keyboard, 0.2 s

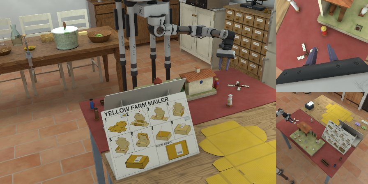R 530 732 1707, -22 86 -46, -87 4 50, 34. Base. Camera 847, -2 46 89, 100 5 0

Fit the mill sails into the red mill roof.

> d41 f7 s19 k2 q3 j3
